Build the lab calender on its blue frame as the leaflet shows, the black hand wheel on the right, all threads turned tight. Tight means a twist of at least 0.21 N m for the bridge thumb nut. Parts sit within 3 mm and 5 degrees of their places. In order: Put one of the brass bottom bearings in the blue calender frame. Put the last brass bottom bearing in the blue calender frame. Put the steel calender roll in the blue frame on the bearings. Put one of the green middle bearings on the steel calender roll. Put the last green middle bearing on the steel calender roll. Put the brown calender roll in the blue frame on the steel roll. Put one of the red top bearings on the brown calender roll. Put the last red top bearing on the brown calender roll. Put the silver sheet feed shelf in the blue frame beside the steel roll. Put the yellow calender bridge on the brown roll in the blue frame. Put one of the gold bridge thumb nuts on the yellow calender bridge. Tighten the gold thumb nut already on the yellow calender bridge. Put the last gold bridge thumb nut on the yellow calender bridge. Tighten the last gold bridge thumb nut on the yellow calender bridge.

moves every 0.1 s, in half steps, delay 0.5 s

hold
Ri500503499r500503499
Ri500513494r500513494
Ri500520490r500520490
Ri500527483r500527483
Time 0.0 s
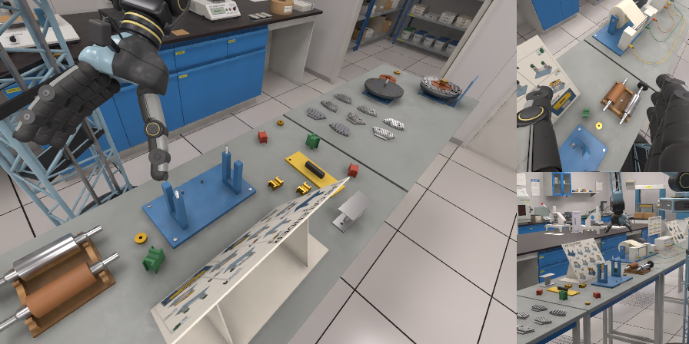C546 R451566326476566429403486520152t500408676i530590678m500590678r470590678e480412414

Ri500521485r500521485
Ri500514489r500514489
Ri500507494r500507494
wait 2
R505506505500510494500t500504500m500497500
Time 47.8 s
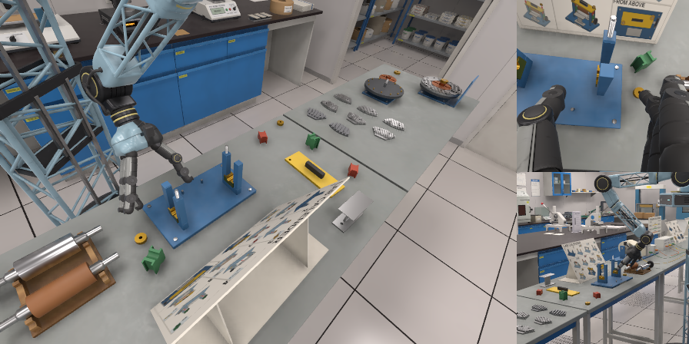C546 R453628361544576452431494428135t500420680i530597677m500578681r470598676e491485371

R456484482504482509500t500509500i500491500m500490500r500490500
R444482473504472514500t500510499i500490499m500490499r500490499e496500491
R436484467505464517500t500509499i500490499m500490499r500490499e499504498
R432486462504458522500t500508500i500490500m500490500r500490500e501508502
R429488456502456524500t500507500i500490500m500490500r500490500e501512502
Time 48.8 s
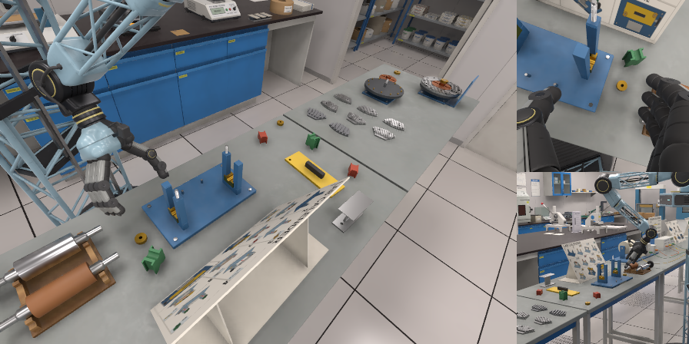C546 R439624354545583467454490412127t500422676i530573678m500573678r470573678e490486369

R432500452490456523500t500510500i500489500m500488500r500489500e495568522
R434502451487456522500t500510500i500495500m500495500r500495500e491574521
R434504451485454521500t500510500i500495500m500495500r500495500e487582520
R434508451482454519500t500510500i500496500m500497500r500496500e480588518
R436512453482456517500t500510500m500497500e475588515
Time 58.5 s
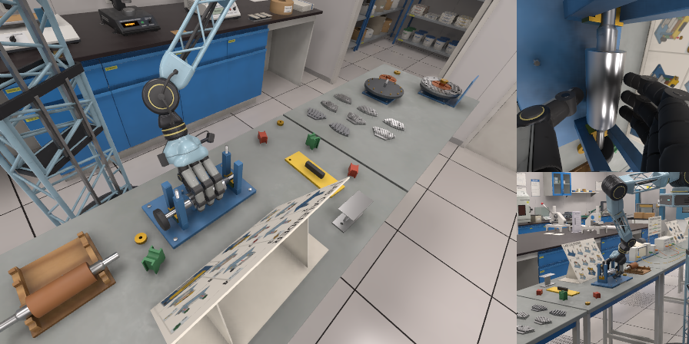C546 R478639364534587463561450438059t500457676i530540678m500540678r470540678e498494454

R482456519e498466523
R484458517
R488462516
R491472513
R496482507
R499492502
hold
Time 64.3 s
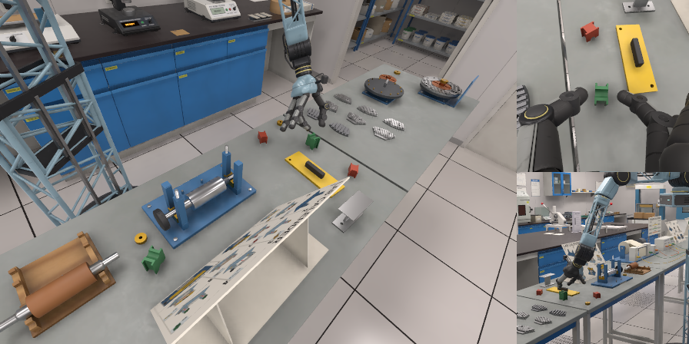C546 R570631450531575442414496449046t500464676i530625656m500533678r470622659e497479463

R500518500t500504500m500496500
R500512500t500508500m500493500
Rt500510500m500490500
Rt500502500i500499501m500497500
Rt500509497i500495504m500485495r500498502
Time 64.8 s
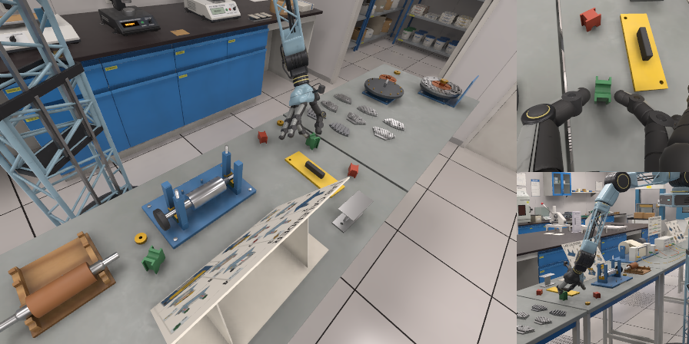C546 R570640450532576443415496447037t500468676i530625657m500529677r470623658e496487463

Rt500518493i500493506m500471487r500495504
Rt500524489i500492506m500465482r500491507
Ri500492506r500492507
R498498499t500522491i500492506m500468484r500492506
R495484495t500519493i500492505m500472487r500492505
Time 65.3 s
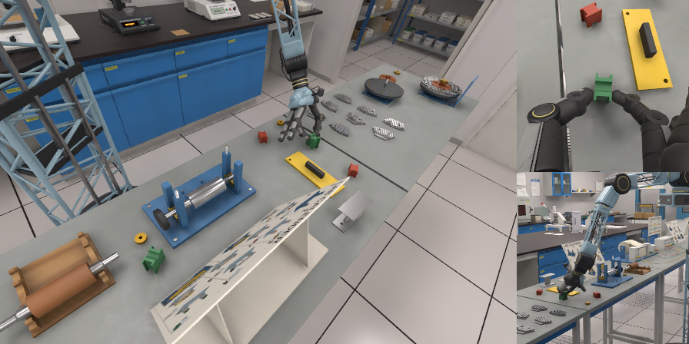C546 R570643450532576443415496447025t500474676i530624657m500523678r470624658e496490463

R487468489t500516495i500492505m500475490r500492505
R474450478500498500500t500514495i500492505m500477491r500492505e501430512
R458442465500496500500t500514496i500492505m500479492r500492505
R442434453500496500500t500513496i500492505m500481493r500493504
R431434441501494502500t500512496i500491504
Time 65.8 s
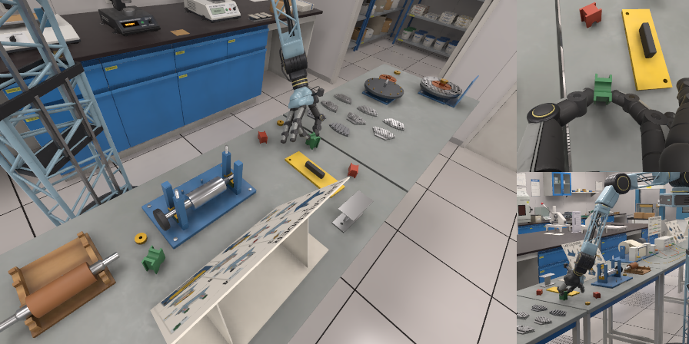C546 R570642450532576443415496447021t500476675i530612666m500520677r470612667e496490463

R423432433501494502500i500494503m500482493
R418434430501494502500i500496502r500498501
R415436429501494502500t500511496m500483493
R415438427501494502500
R415440427501494502500m500483494r500499500
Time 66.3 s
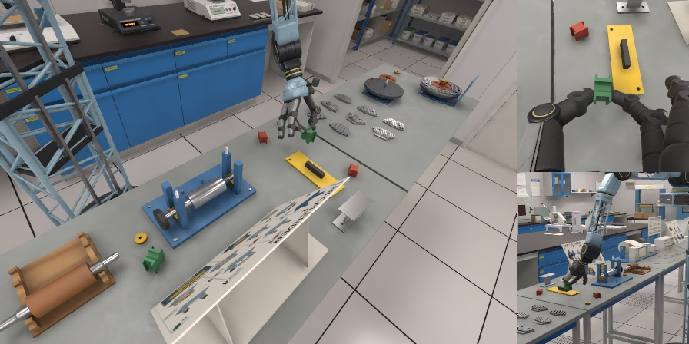C546 R560629442535576445417497444022t500476675i530600674m500521677r470600674e496472466

R413444426501494502500r500499500
R413446426501494502500r500498500
R412448424500494500500r500497501
R412450424500494500500
R410454424501494502500
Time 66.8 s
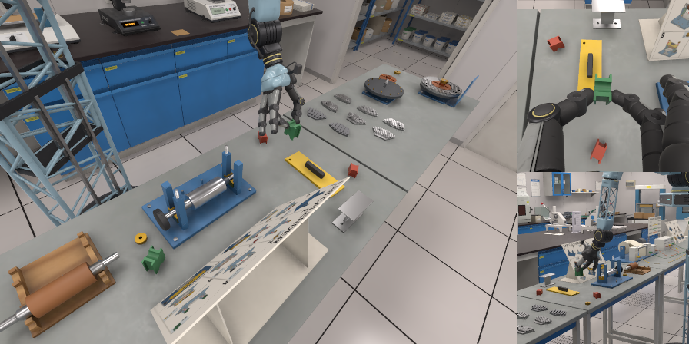C546 R539612424538577448421498439022t500476675i530595676m500521677r470598675e492447467

R410462424501492502500
R413474426501492502500e503482425
R420490432500494500500
R434506443500496500500
R450524459500496500500
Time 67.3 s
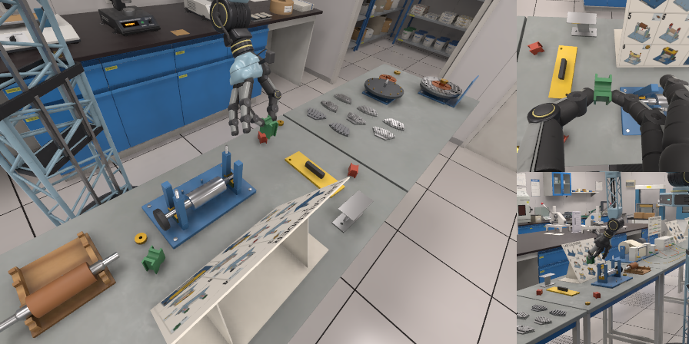C546 R517598406541577452425498434022t500476675i530595676m500521678r470595676e491431452

R468538471
R483540484
R494534493
R498524501
R500516500
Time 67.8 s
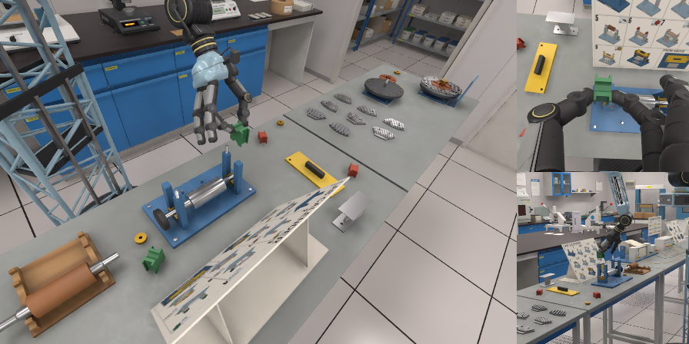C546 R497595389543578455429498429022t500476675i530595676m500521678r470595676e493428433

hold
R500502500
hold
hold
R500500500498500501500
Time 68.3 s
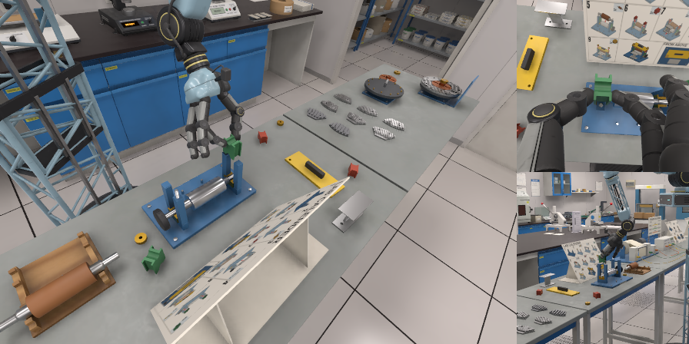C546 R494603386543578455430498429022t500476675i530595676m500521678r470595676e497439427

R499502502494502500500e502510531
R499506504491504498500e504520538
R499508504
R499512502496502499500
R499512498
R499510498
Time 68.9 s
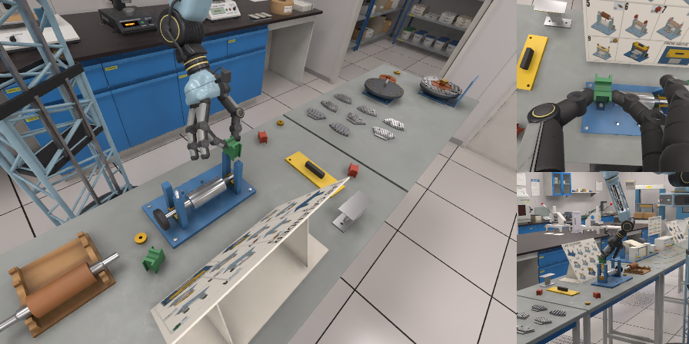C546 R494604386543578455430498429022t500476675i530595676m500521678r470595676e498440427

R500508500
R500506500
hold
hold
R498500501
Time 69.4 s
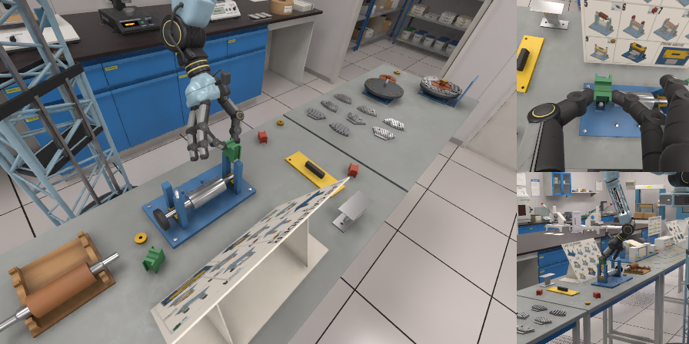C546 R494606387543575450428495431022t500476675i530595676m500521678r470595676e499445433

hold
hold
R500516500
R500534500e508536500
R500550500e511552503
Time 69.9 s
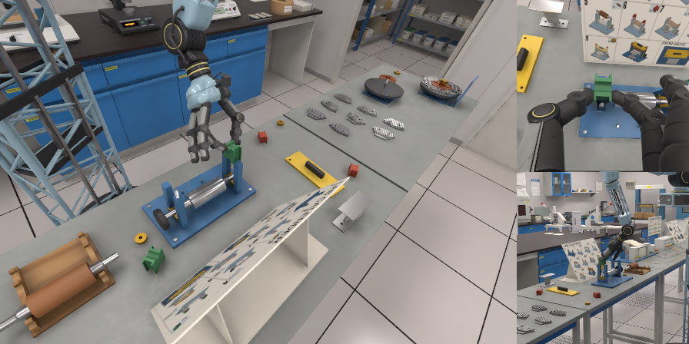C546 R494608387543575450428495431022t500476675i530595676m500521678r470595676e499446433

R500554500e511558501
R498554501e510558497
R498550501e508552498
R498540501e504544501
R501528502t500508498m500487496e502530501
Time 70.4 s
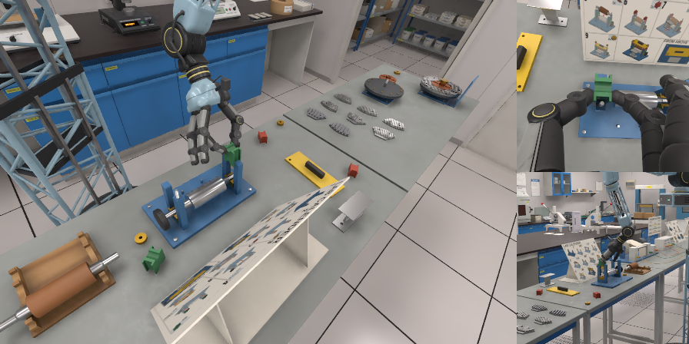C546 R494611387543575450428495431022t500476675i530595676m500521678r470595676e500450433

R501516502t500503499m500495498e502514499
R500508500t500499500m500500499e501508496
R498504499m500501500e500506500
Rt500499500
Rt500499500m500501500
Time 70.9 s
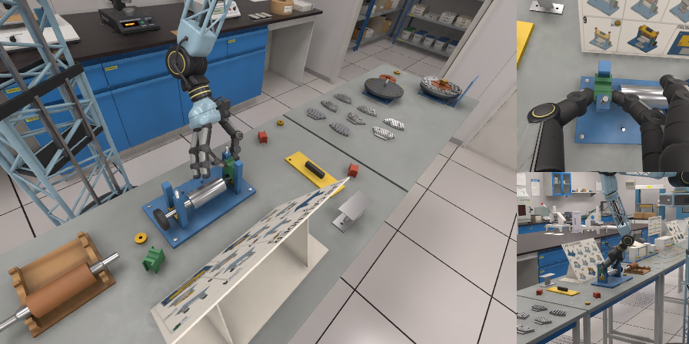C546 R494624386543575450428495431022t500476675i530595676m500521678r470595676e502463433

Rt500497500m500502500
Rt500496500m500503500
Rt500497500i500504498m500503500r500504498
R501498502i500516491m500503500r500516492
R494488508i500519489r500520489
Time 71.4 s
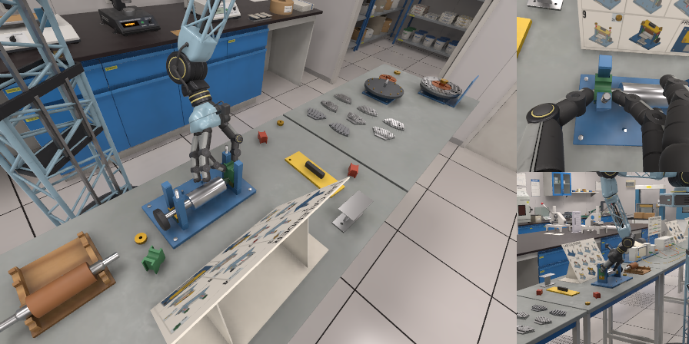C546 R494627386543575450428495431026t500474675i530595676m500523678r470595676e502466433

R486476516i500519488r500518488
R477464524i500515489r500513490
R476454527t500498500i500510492m500502500r500510492
R473446524502504499500t500495500i500506495m500505500r500507494
R469440514502508501500t500494500i500504497m500505500e488440511
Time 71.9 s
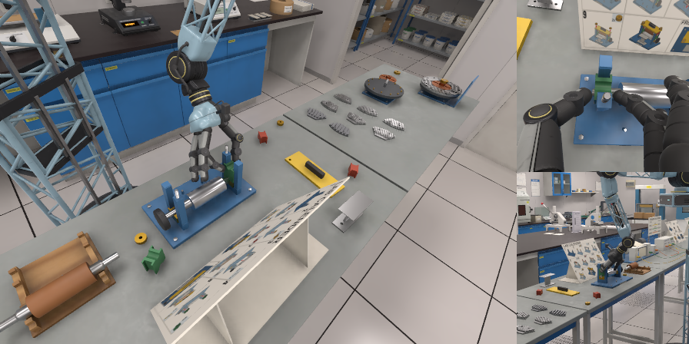C546 R494626387543575450428495431033t500470676i530604672m500527678r470605672e502466433

R464432497502514501500m500504500r500502498e487424499
R462426479503520503500e482416480
R460428457505528505500t500499500e480408454
R459432436507532504500e475408436
R461444419507534504500
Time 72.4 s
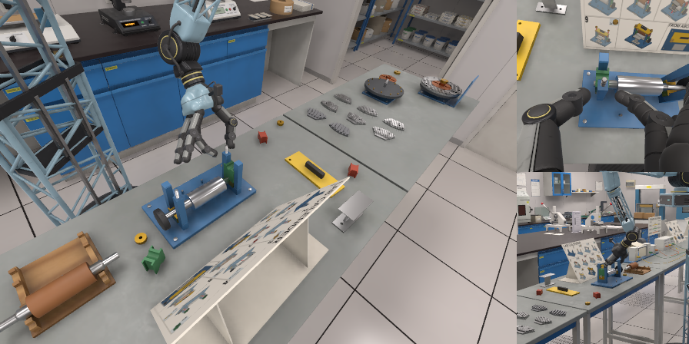C546 R488615393542576450427496432040t500468676i530623658m500531678r470623658e501457436

R460456409507534504500
R462474400507534504500
R463490396507534504500
R465506396507534502500e482490406
R468518399507532502500e485502409
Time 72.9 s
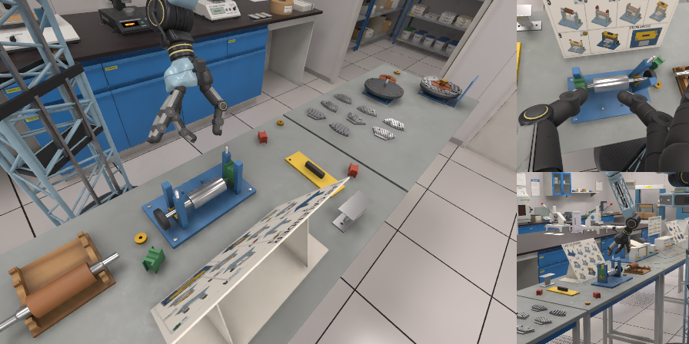C546 R477597383529579446414496449046t500464676i530624658m500533678r470624657e496436429

R467532403507532502500e488514406
R469542403509534502500e486528406
R472554406508534500500
R473562412508532500500
R475568420508532500500
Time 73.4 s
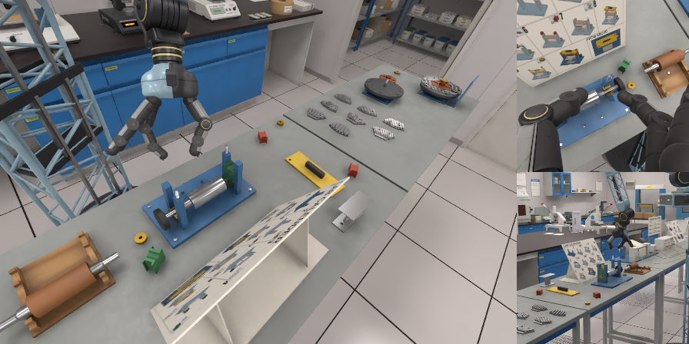C546 R467594358510583445403496476046t500464676i530624658m500533678r470624657e490425404

R477574425508532500500
R481578435508530498500
R484576444506528498500e498570453
R487566458506522498500e500562467
R493554473504516499500
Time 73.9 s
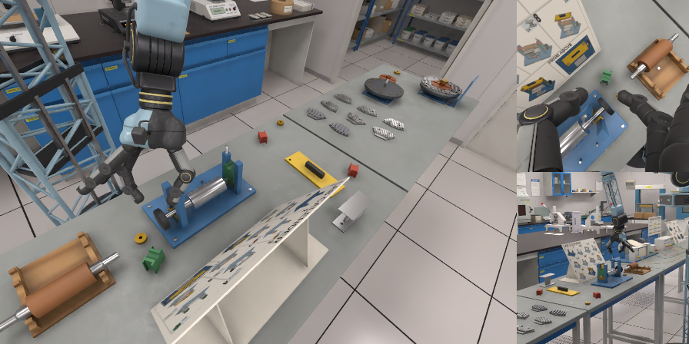C546 R459607334494587451400496505046t500464676i530624658m500533678r470624657e487433380

R496536485501510498500
R497522490
R497510495500502500500
hold
hold
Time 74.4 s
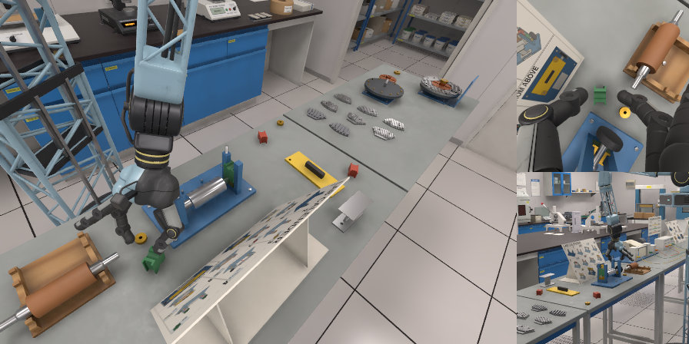C546 R455626320484590459404496529046t500464676i530624658m500533678r470624657e486450366

R501498502
R500500500t500501500m500498500
R502512499m500499500
R504526499t500505499i500499500m500491498r500498502
R504536499t500501500i500501499m500499500r500501500
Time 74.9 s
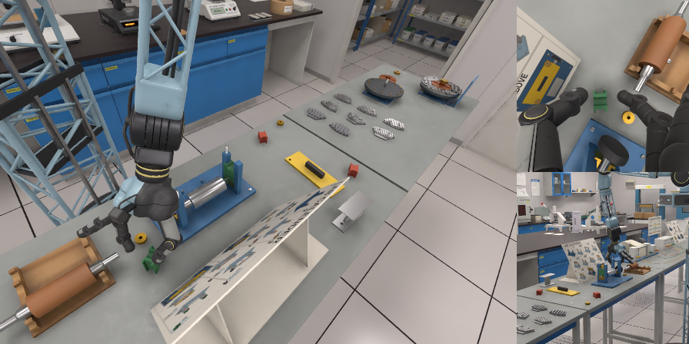C546 R454630318483590460405496532046t500464676i530624658m500533678r470624657e485455363

R504540499t500501500m500498500
R502538499t500507499i500502499m500490498r500497503
R502532499t500500501i500503497m500500501r500500499
R500520500t500503501m500499501r500501499
R500512500t500504501m500498501r500502498
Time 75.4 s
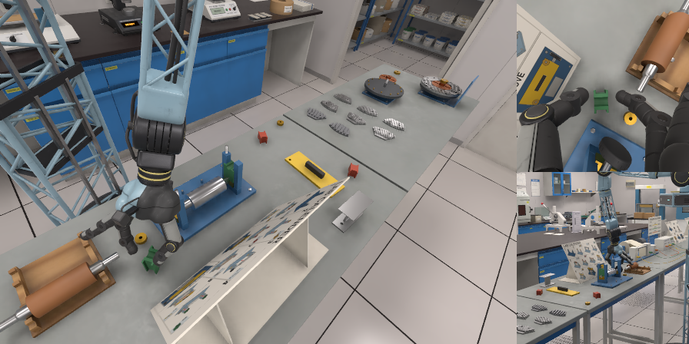C546 R455634318483590460406496533039t500466675i530621660m500529677r470623658e486458363

Rt500508500m500495500
R501502502t500506500m500495500
R501500502t500506500m500495500
Rt500505498m500493497r500499501
Rt500514495i500494505m500478491r500494505
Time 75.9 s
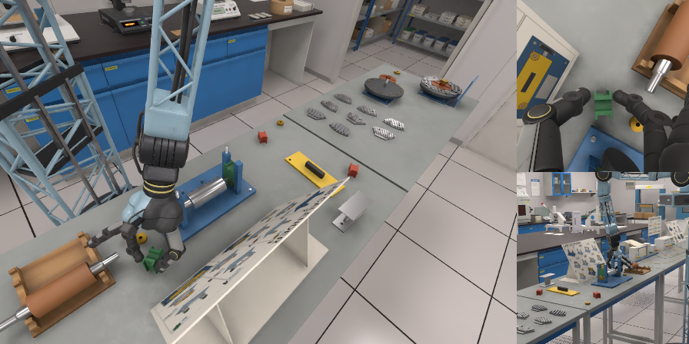C546 R455642318482590460406496532034t500469676i530624658m500526678r470624657e487466362

Rt500522490i500493506m500466483r500493506
R500498500t500523490i500492506m500465483r500492506
R500486500500498500500t500519492i500492506m500471487r500492506
R501468502500494500500t500516494i500492506m500475489r500492506
R501448504500486500500t500514495i500492505m500477491r500492505
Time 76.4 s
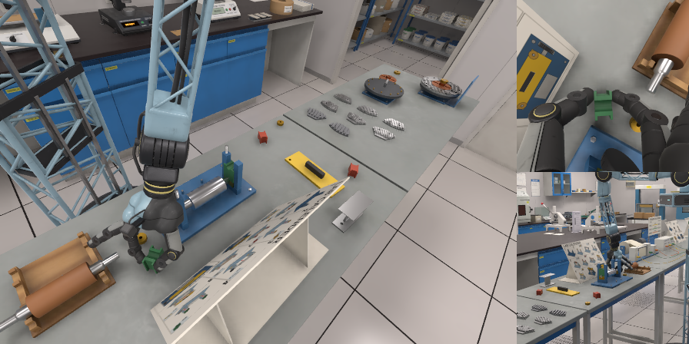C546 R455642318483590460405496532023t500475676i530624657m500522678r470624657e486467362

R500434506500480500500t500513496i500492505m500479492r500492505e482432488
R501418512502468499500t500512496i500492505m500480493r500492505e476414488
R503408518502460499500t500511496i500492505m500481493r500492505e470406487
R508404529500452500500i500492504m500482493r500492505e467404492
R510408539500450500500i500493503r500493503e470408504
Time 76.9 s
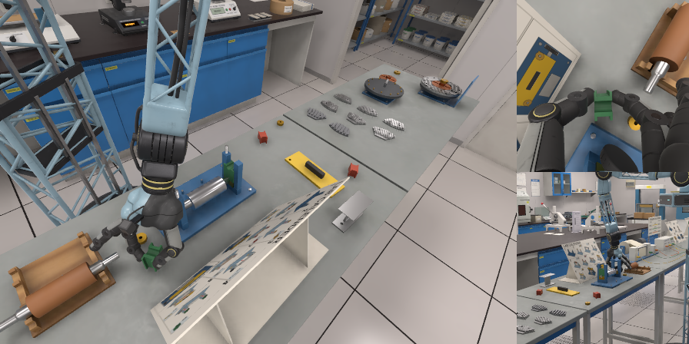C546 R455638318484590459405496530021t500477675i530612667m500521677r470612667e486464362

R515412550500448500500t500511496i500494503r500496502
R517418560500446500500
R519432567500448500500t500510496m500483493r500498501
R522446571501450502500
R524468568501456502500m500483494
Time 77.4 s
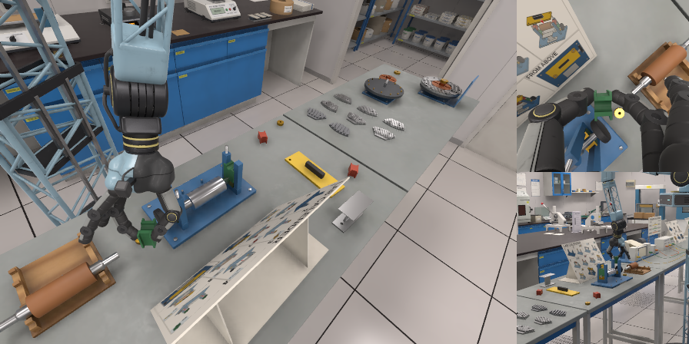C546 R457616323498590457400496496022t500476676i530599674m500521678r470600674e480442359

R522486562500462500500e513492528
R514508546502474499500e517516516
R510522530502482499500e518528506
R505530517500490500500
R502528508
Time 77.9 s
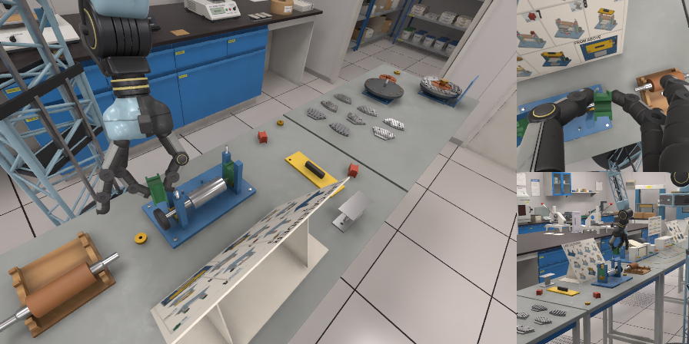C546 R462598339517590460412495452022t500476676i530595676m500521677r470596676e475423365

R501522502
R500514500
hold
R498502501
R500500500
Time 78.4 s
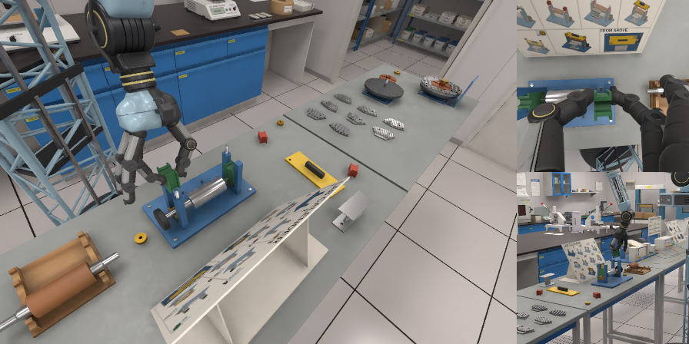C546 R465602349524590464423495437022t500476675i530595676m500521678r470595676e480427370

hold
hold
R499502498502498501500
R499504498505498505500
R501508498505498505500
R501510498
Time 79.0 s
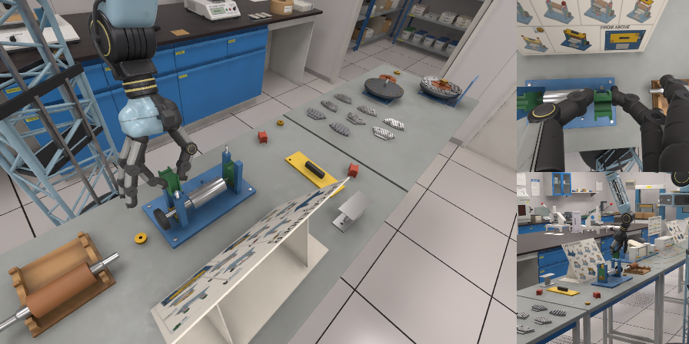C546 R465604349524590464422495437022t500476675i530595676m500521678r470595676e481431369

R500512500502500501500
R498510501
R500508500
R500506500
R501504502
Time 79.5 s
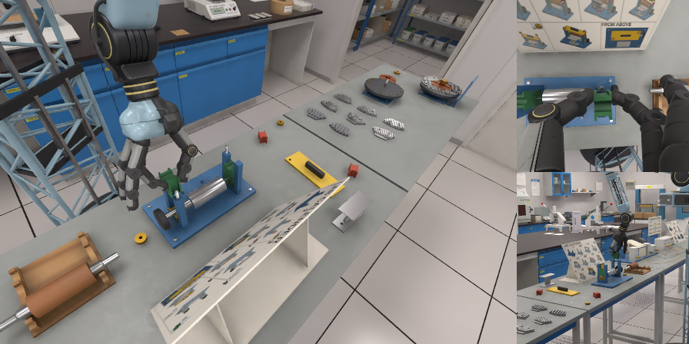C546 R466606348522592467423495436022t500476675i530595676m500521678r470595676e480430368

hold
hold
hold
R500516500
R500534500
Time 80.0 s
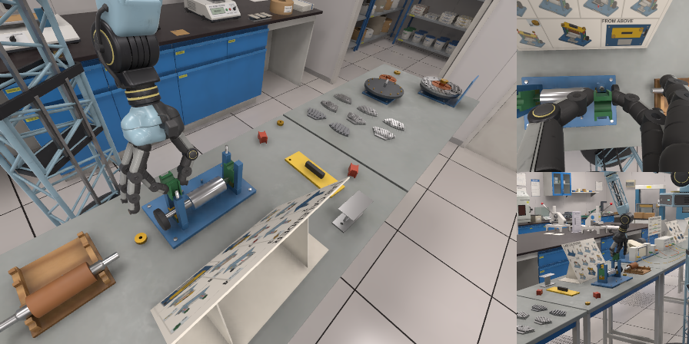C546 R466608348521592468423495436022t500476675i530595676m500521678r470595676e480432367

R500550500
R500554500e517562495
R500556500
R500550500
R500540500
R500528500t500508498m500487496
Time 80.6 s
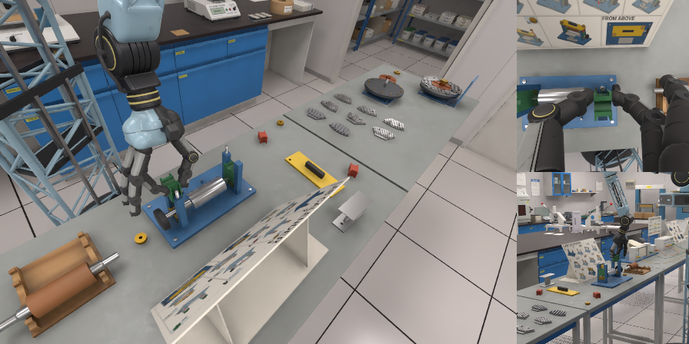C546 R466611348522592468423495436022t500476675i530595676m500521678r470595676e481436366

R500516500t500503499m500496499
R500508500t500499500m500501500
hold
Rt500499500
Rt500499500m500501500
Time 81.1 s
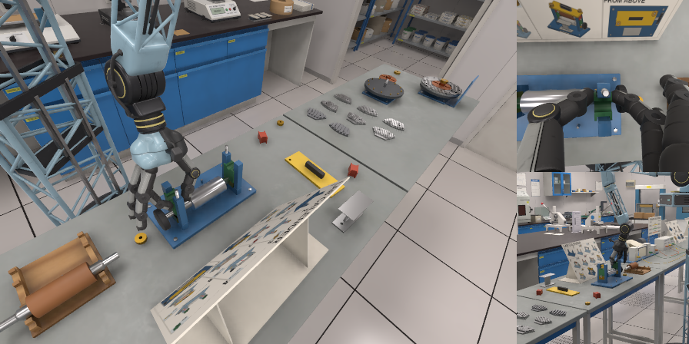C546 R466624348521592468423495436022t500476675i530595676m500521678r470595676e485450364

Rt500497500m500503500
Rt500496500m500504500
Ri500502499r500502499
R499496502i500515492r500515492
R496484507i500522487m500501500r500522487
R493470512i500522486m500501500r500521486
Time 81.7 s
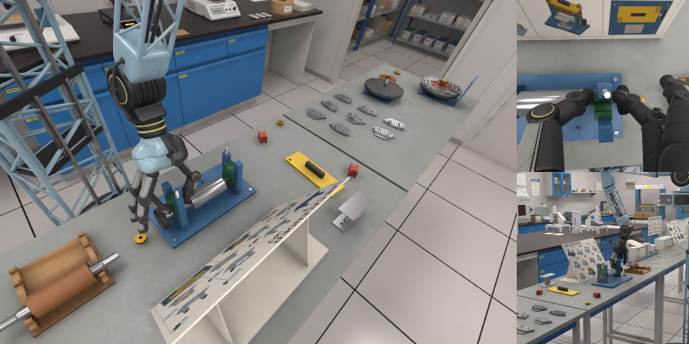C546 R466627348522592468423495436027t500474676i530595676m500524678r470595676e485453363

R491460515i500514489r500513490
R489456515i500509493r500509493e498460517
R489460515i500504496r500506495
R491464513i500503497
R494474508i500505496
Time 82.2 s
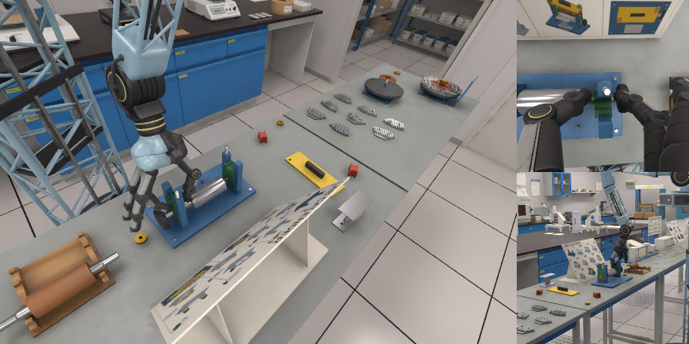C546 R465625349522592468423495436034t500470676i530612667m500527678r470612667e485452364

R495484505i500503497
R499494502
Ri500505496
Ri500505496
hold
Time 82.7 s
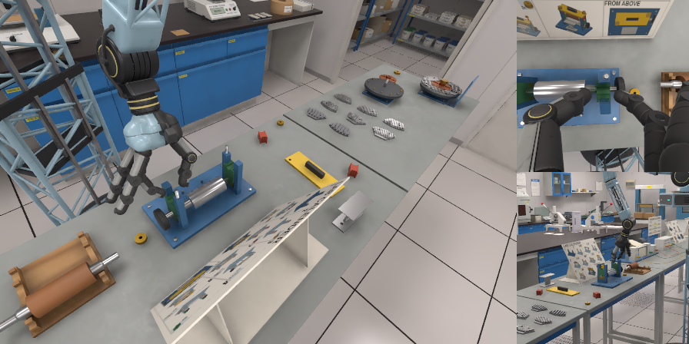C546 R463615353522592467423495436035t500470676i530619662m500528678r470624657e484442367

Rt500499500i500503497m500501500
Rt500489504i500496503m500511503r500495504
Rt500468506i500485511m500526504r500484512
Rt500449503i500475517m500547503r500474517
Rt500452498i500473516m500547498r500472516
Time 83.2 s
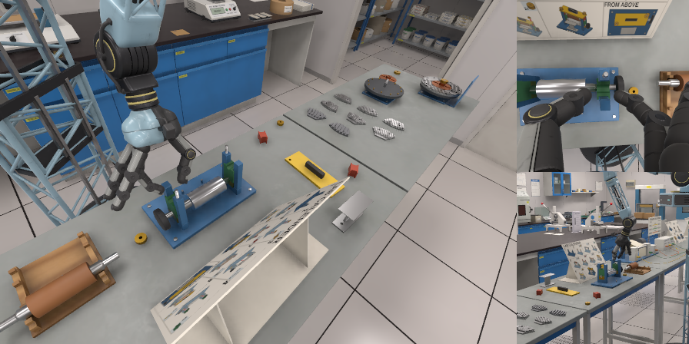C546 R462613353522592468423495436035t500470676i530623659m500528678r470624657e484440367

Rt500463494i500480510
Rt500482494m500518495
R500498500t500491496
Rm500505499
R498496501t500500499i500497500m500499499r500497500
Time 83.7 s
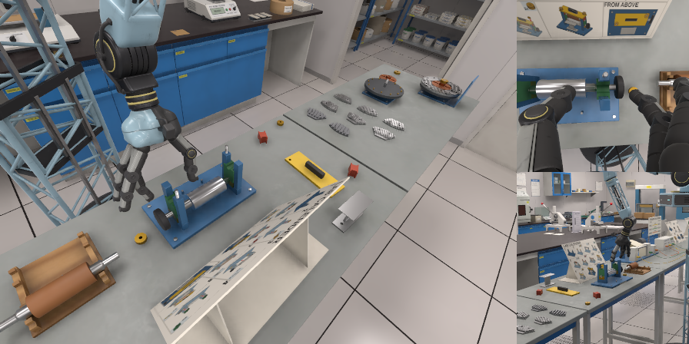C546 R462613353522592468423495436107t500434682i530606671m500564683r470605671e484440367

R487486497t500504500i500494500m500494500r500493500
R475474492498500501500t500508500i500492500m500490500r500491500
R458466482498502501500t500510500i500491500m500490500r500490500
R445466471500506500500t500510500i500490500m500490500r500490500
R435472457504514499500t500509500i500490500m500490500r500490500
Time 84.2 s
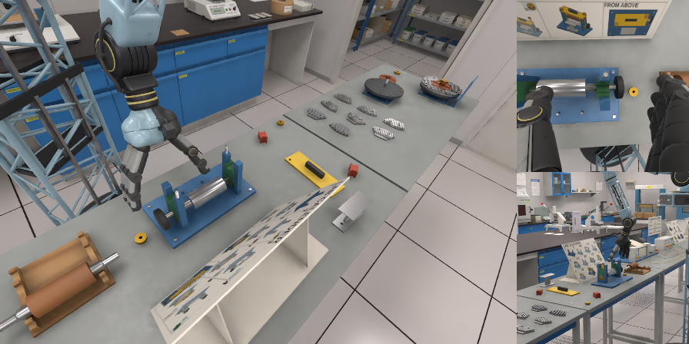C546 R462613353522592468423495436152t500408676i530590678m500590678r470591678e484440367

R433482447508522498500t500507500i500490500m500490500r500490500e437476425
R434492443512532499500t500506499i500489500m500489500r500490500
R438500444514540498500t500506499i500489500m500489500r500489500
R442506443516548498500t500507499i500489500m500489500r500489500
R444510444517550495500t500508500i500489500m500489500r500489500
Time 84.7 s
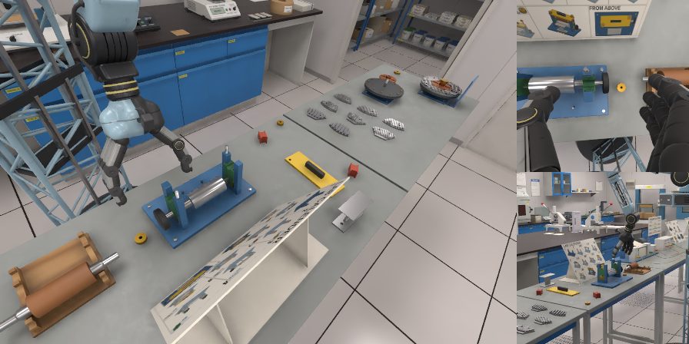C546 R453606349520592467421495438131t500421677i530576678m500575678r470575678e479435363

R448510443517550495500t500509500i500489500m500488500r500489500
R449514445517550494500t500510500i500488500m500488500r500488500
R450518443514552492500t500510500i500490500m500495500r500490500e392500425
R451522445514552490500t500511500i500495500m500496500r500495500e386508428
R451524447513550488500t500511500i500497500m500497500r500497500e379512432
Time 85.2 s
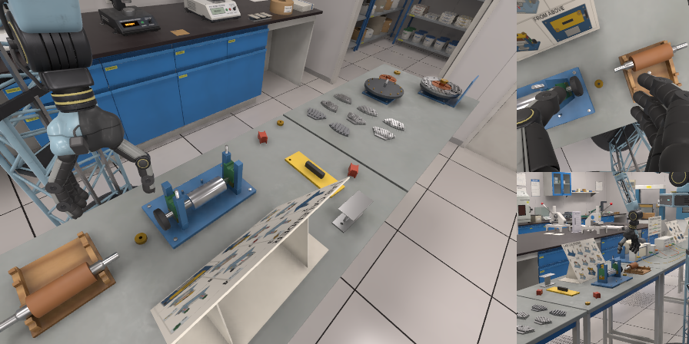C546 R437606335512595472405502468104t500430676i530559678m500558678r470559678e460429342

R453528448511548487500t500510500i500498500r500498500
R456532449511550485500t500500499m500499500r500499500
R460538450509550485500t500503500i500496500m500496500r500496500
R468546455509548485500i500499500m500499500r500499500
R475550459507544486500t500502500
